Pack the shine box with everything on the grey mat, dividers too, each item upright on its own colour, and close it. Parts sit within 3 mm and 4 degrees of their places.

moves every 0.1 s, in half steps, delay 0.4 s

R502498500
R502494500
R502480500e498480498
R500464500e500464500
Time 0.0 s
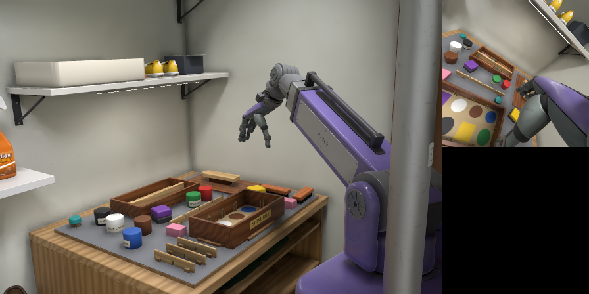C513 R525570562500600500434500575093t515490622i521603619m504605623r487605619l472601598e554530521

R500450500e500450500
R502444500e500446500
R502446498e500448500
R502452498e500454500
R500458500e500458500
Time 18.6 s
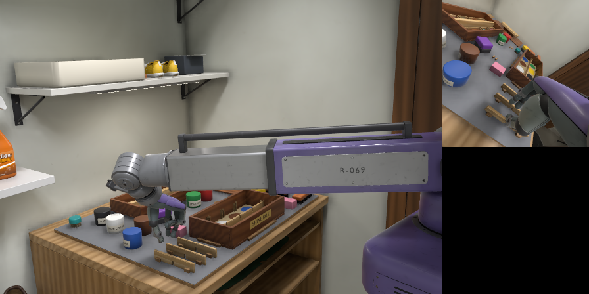C513 R463614491500600500559499581020t515530622i524564623m506565623r491531579l482532570e474562461

R502544500
R502528500
R504514500
hold
R502498500
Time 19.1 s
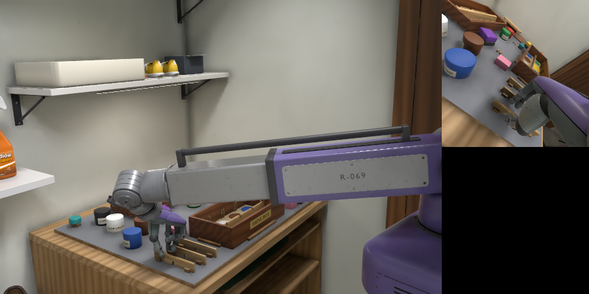C513 R463626491500600500559499581020t515530622i524564623m506565623r491531579l482532570e474572461

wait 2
Rt500505500i500495499m500497500
Rt500506500i500493499m500495500
Rt500506500i500495499
Rt500505499m500495500
Rt500505499i500497499m500495500
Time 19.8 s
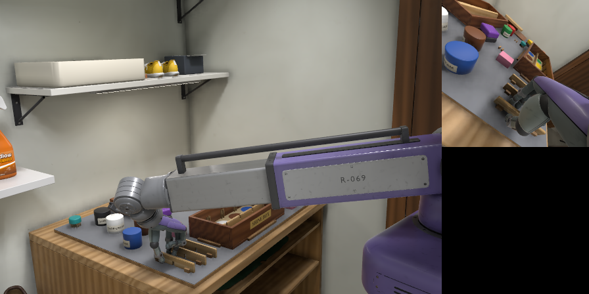C513 R463628491500600500559499581018t515531622i524564623m506564623r491531579l482532570e474574461

Rt500504500i500496499m500495500
Rt500503500m500495500
Rt500502499i500504501m500499499
Rt501509496i499501501m500497498r500499497l501500498
Rt502516492i499497499m499493496r500499496l501499496
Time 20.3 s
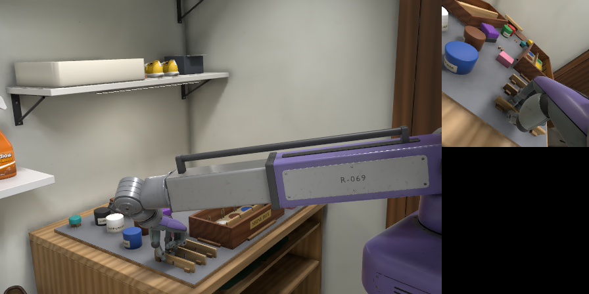C513 R463628491500600500559499581004t515538622i524557622m506557623r491531579l482532570e474574461

Rt502516492i499494498m499491495r500499496
Rt502515493i499493498m499489495r500499496l501499496
Rt502514494r500499496l501500496
Rr500499496
Rr500499496l501500496
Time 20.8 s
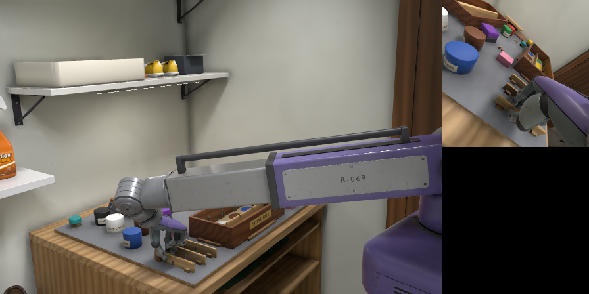C513 R463628491500600500559499581001t515541621i523558622m506557623r491531576l483531567e474574461

R502496500r500499496l501500496
R502480500
R506462504r500499496l500500497
R519444523
R534436545498500500500t501515494r500500496l500500498
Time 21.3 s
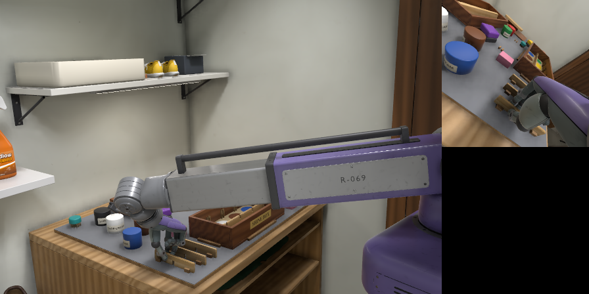C513 R463628491500600500559499581001t515541621i523557622m506556623r492529570l484531561e474574461

R549438564
R559450576
R564460583r500500497
R566466585
R566472587
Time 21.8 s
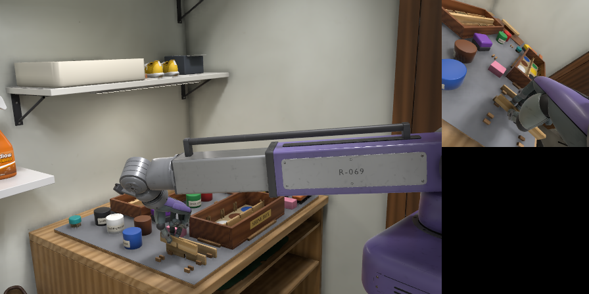C513 R469615499500600499559500581001t516540621i523557622m506556623r492528566l483531557e480563468

R566480587
R568486589
R566492585
R555504572
R540514552
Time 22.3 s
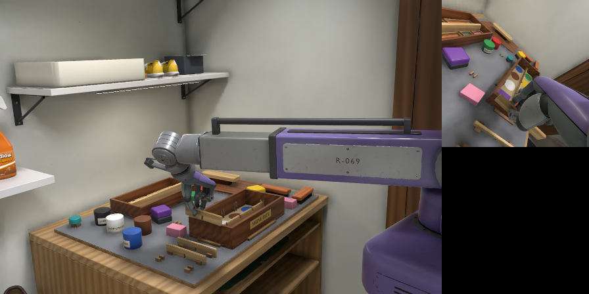C513 R485607521500600499559501581001t516540621i523558622m506556623r492528565l483531556e495556486

R523514529
hold
hold
hold
hold
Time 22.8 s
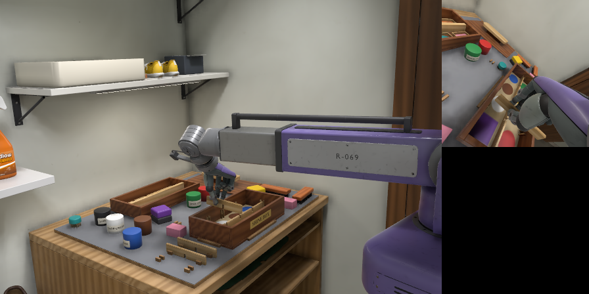C513 R497609537500600499559501581001t516540621i523558622m506556623r492528565l483531556e505557499

R502500500502494500500
R502504498504486500500
R500508498504484500500
R502510498502490500500
R502512500t500514494
R502516500500498500500
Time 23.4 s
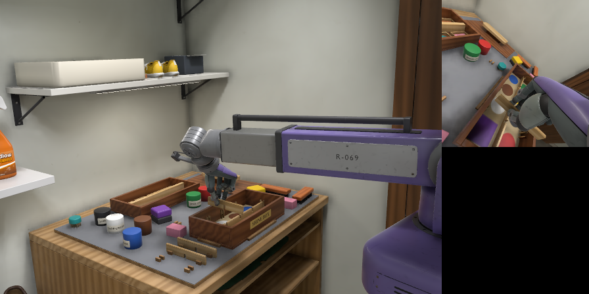C513 R497609537500600500557499582001t516540621i523558622m506556623r492528565l483531556e506558498

R502526500
R502534500
R502536500
R502534500
R502534500
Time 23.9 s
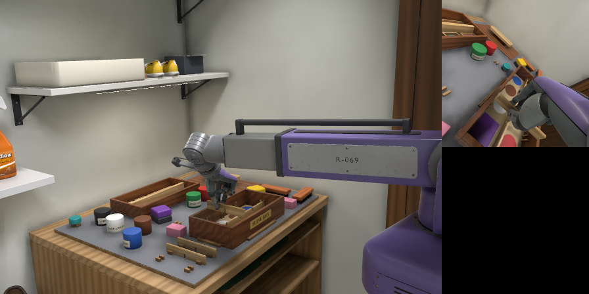C513 R496613537501600502551498586001t516540621i523557622m506556623r492528565l483531556e507562497

R502532500
R502526500
R502518500500500502500
R502510500
hold
